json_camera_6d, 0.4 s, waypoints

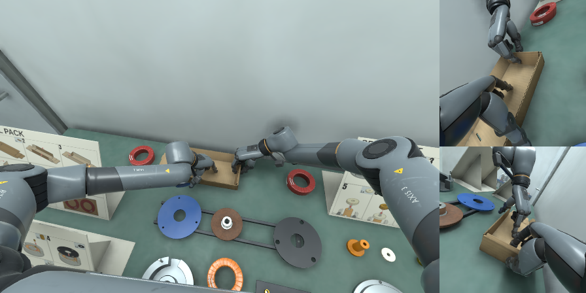R 81 98 801, -21 74 64, -96 -26 -1, 0, tips 17 37 123, 25 61 124, 6 45 63, -14 43 55. L -67 122 791, -12 70 70, -69 45 -57, 73, tips 17 13 122, 29 -109 122, 6 -44 75, -13 -40 67. Base. Head 6 52. Camera 720, 0 -62 -78
{"right": {"position": [0.081, 0.098, 0.801], "rotation": [-0.163, 0.622, -0.766, -0.964, -0.264, -0.009], "gripper": 0.000, "thumb": [0.017, 0.037, 0.123], "index": [0.025, 0.061, 0.124], "middle": [0.006, 0.045, 0.063], "ring": [-0.014, 0.043, 0.055]}, "left": {"position": [-0.067, 0.122, 0.791], "rotation": [0.712, 0.556, -0.428, -0.691, 0.449, -0.566], "gripper": 0.073, "thumb": [0.017, 0.013, 0.122], "index": [0.029, -0.109, 0.122], "middle": [0.006, -0.044, 0.075], "ring": [-0.013, -0.040, 0.067]}, "base": [0.000, 0.000, 0.000], "head": [0.103, 0.908]}

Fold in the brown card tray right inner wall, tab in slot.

{"right": {"position": [0.081, 0.114, 0.818], "rotation": [-0.168, 0.604, -0.779, -0.980, -0.191, 0.063], "gripper": 0.000, "thumb": [0.018, 0.050, 0.118], "index": [0.024, 0.051, 0.120], "middle": [0.006, 0.045, 0.065], "ring": [-0.013, 0.043, 0.057]}, "left": {"position": [-0.071, 0.126, 0.800], "rotation": [0.678, 0.582, -0.450, -0.719, 0.394, -0.573], "gripper": 0.071, "thumb": [0.017, 0.013, 0.122], "index": [0.029, -0.108, 0.122], "middle": [0.006, -0.043, 0.075], "ring": [-0.013, -0.040, 0.067]}, "base": [0.000, 0.000, 0.000], "head": [0.101, 0.906]}
